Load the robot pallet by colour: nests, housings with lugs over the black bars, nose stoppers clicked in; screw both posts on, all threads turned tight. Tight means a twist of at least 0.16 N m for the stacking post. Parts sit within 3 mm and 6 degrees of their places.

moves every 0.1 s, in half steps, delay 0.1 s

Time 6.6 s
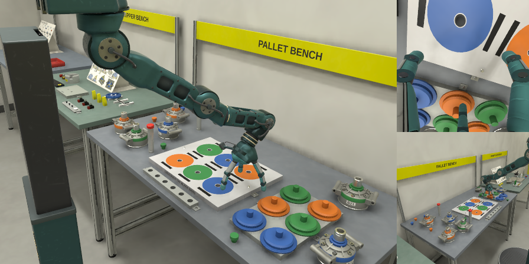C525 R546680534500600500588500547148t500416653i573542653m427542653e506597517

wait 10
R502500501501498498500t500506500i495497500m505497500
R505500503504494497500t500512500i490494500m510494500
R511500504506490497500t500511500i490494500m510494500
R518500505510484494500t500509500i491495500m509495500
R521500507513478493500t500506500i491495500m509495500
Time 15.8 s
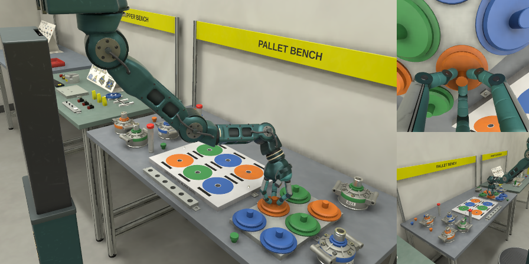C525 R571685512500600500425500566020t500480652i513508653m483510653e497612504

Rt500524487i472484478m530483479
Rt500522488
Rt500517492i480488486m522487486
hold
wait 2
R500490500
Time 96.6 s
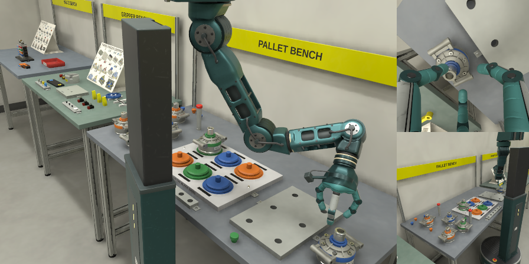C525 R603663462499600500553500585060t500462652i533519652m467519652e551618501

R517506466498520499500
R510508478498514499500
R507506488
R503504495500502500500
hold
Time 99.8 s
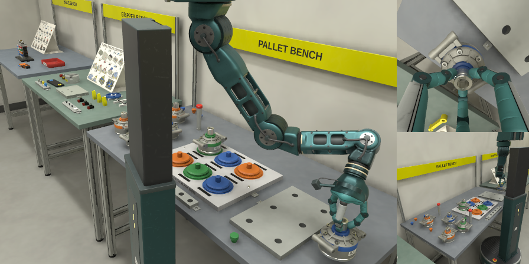C525 R606662456500600500561500579025t500479651i518510652m483510651e556614497

R474466550500468500500
R473474556500464500500
R472480558500462500500
R472484558500462500500
R470488557502462501500
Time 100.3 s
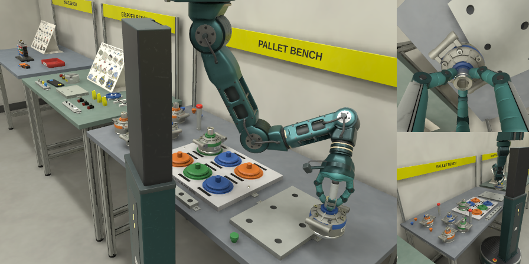C525 R600656469500600499536501593025t500479651i518510652m483510651e547621505

R472490558502462501500
R472492558500462500500
R472492558500462500500
R472494558502462501500
R472494558502462501500
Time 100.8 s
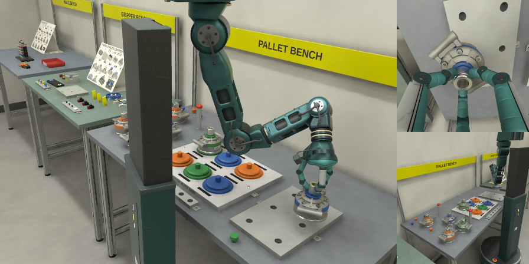C525 R593653485500600499501501600025t500479651i518510652m483510651e535626512

R472496558500462500500
R473496556500462500500
R472496558502462501500
R472496558502462501500
R470498557500462500500
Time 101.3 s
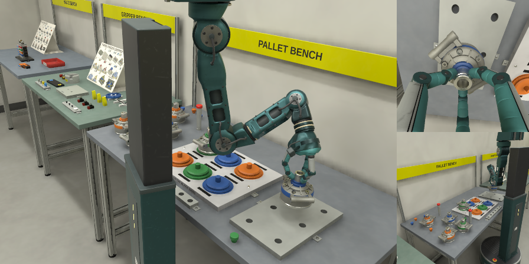C525 R584653502500600499462501592025t500479651i518510652m483510651e520629517

R470498557500462500500
R472496558502462501500
R472496558502462501500i467480475
R472496558503462499500i467480475
R473496556503462499500i467479475
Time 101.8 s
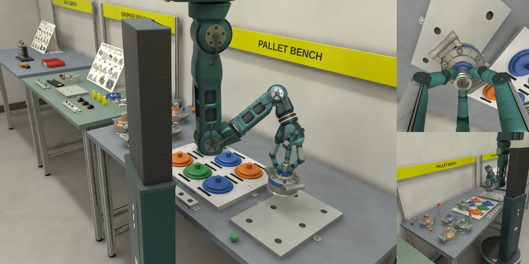C525 R577653516500600499434501575025t500479651i518510652m483510651e512630517

R473496556502462501500i467479475
R470496557500462500500i467479475
R472496558500462500500i467479475
R472498558502462501500i467479475
R472496558502462501500i467479475
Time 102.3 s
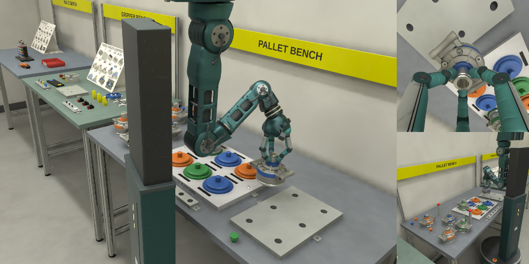C525 R569652533500600499410501544025t500479651i518510652m483510651e505629513

R471496555502462501500i467479475m531481477
R471496555502462501500i467479475
R472496558502462501500i467479475
R472496558502462501500i467479475
R472496558502462501500i467479475
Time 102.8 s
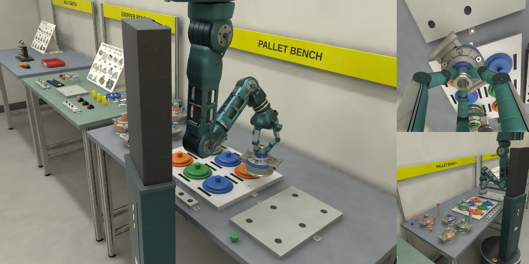C525 R562652547500600499401500512025t500479651i518510652m483510651e505629511

R472496558502462501500i468479475
R472496558500460500500i468479475
R473496556500462500500i468479475
R473496556502462501500i468479475m531481477
R473496556502462501500i468479475m531481477
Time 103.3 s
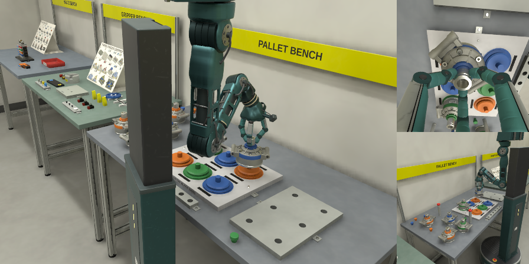C525 R555652563501600499403500476025t500479651i518510652m483510651e508630512

R472496558502462501500i468479475m531481477
R472496558502462501500i468479475m531481477
R471496555502462501500i468479475m531481477
R472496558502462501500i468479475m531481477
R472496558500462500500i468479475m531481477
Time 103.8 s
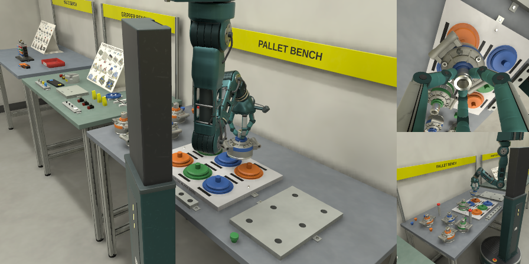C525 R547651579501600499418500443025t500479651i518510652m483510651e511630518

R473498556500462500500i468479475m531481477
R474502550502466501500i468479475m531481477
R478508543501470503500i468478475m531481477
R483518534502476501500i468478475m531481477
R486528524502482501500i468478475m531481477
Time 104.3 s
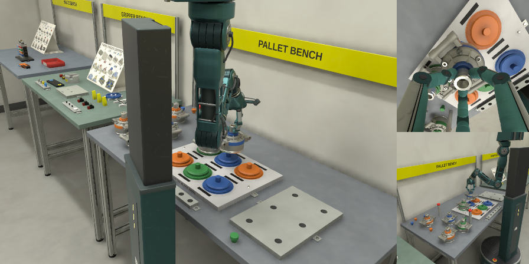C525 R540653594500600499443499418025t500479651i518510652m483510651e513629526

R493536512i468478475m531481477
R498542503500498500500t500527484i468478475m531481477
R501534498i468478475m531481477
R501520498i468478475m531481477
R500506500i468478475m531481477
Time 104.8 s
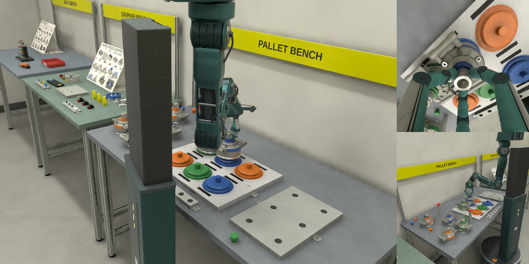C525 R539663597500600499448499415025t500479651i518510652m483510651e513629523

Ri468478475m531481477
Ri468478475m531481477
Ri468478475m531481477
Ri468478475m531481477
R499500497501498498500i468478475m531481477
R497504496502498497500i468478475m531481477
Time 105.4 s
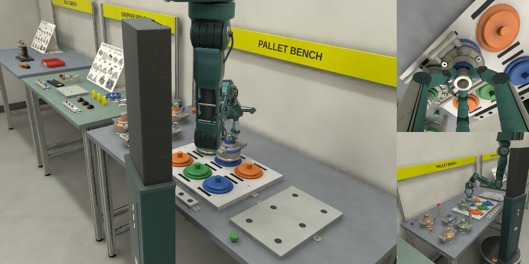C525 R539664597500600499448500415024t500479651i518510652m483510651e513629523

R497504496i468478475m531481477
R499506497i468478475m531481477
R500508500i468478475m531481477
R500508500i468478475m531481477
R500506500i468478475m531481477
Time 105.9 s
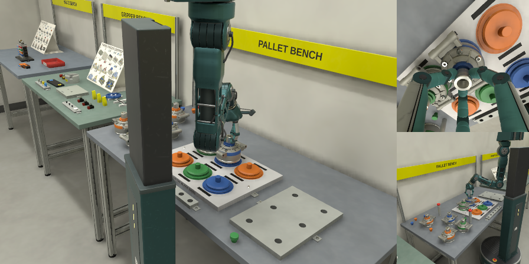C525 R539667596502600500449501414024t500479651i518510652m483510651e512630521

R500508500i468478475m531481477
R498508499i468478475m531481477
R498508499i468478475m531481477
Ri468478475m531481477
Ri468478475m531481477
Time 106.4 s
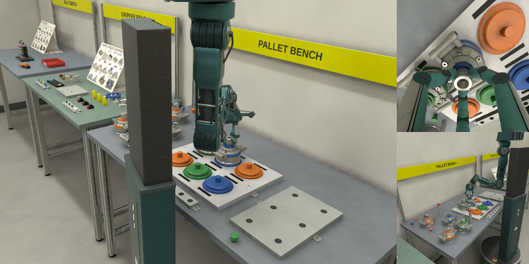C525 R539669596502600501449502414024t500479651i518510652m483510651e512630520

Ri468478475m531481477
Ri468477475m531481477
R499506497t500520490i476483484m523486485
R499504497t500506498i492495497m507496497
R498502499t500499500i501500500m499500500
R500502500t500499500
Rt500499500i501501500m499501500
R499498497t500498500i501501500m498501500
R499490497t500493500i506503500m494504500
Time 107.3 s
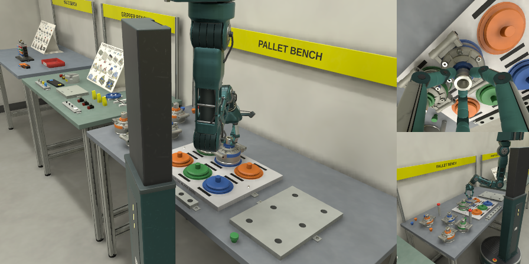C525 R539669596502600500448501414030t500477652i521512652m481511652e512630520

R500472500t500485500i511507500m488507500
R500456500t500485500i512507500m488507501
R500454500t500492500i508505500m491505501
R500460500
R500472500
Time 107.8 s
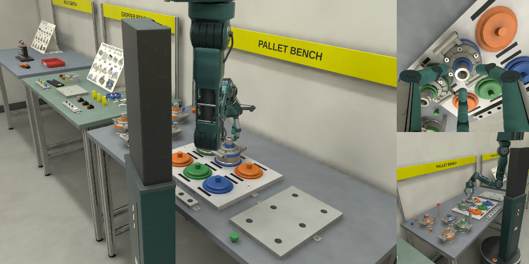C525 R539660596502600501448501414059t500461652i532519652m468518652e513629523

R500482500
Rt500500501
hold
hold
hold
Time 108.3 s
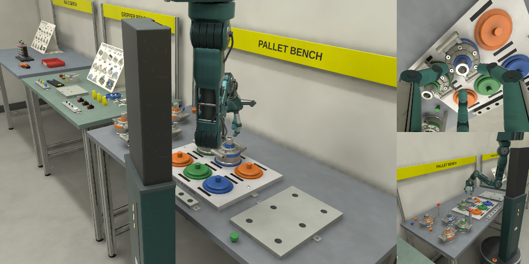C525 R539656596502600500449501414060t500461653i533519652m467519652e513629524

B500500499
B498500494
B494500485
B491500475
R498498499 B487500465
B484501456
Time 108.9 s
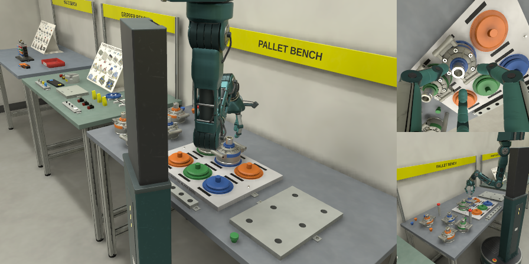C525 R541656592502600500443501418060t500461653i533519652m467519652e511629522

B481501448
R501500498 B478501441
B475501435
B473502428
B473502424
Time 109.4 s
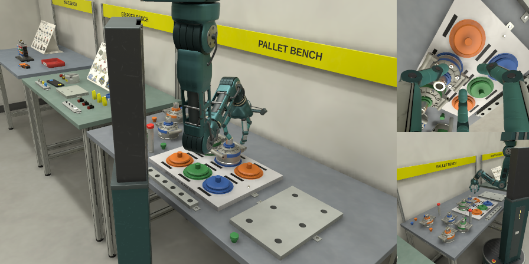C525 R547656577502600500427501431060t500461653i533519652m467519652e503629516

B472502422
B470502421
B470502420
B470502420
B471502423
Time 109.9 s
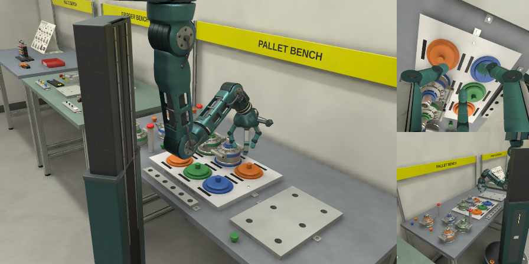C525 R548656552502600499409501459060t500461653i533519652m467519652e487629508

B472502425
B474502430
B476502436
B479502444
B482501451
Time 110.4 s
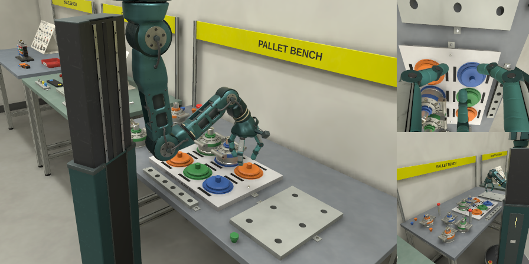C525 R544656533501600499401501483060t500461653i533519652m467519652e473629506

B485501459
B488501467
R502500501 B491501477
B495501487
R501500503 B497501496
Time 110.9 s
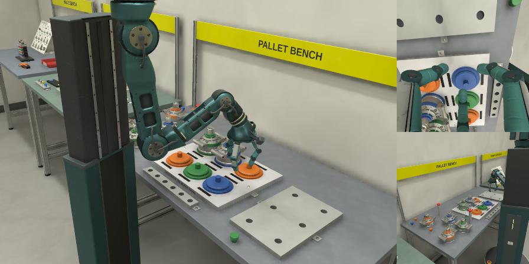C525 R541656525501600499400501494060t500461653i533519652m467519652e467629506

B493501502
B484501506
R497500501 B473500511
B463500516
B455500518
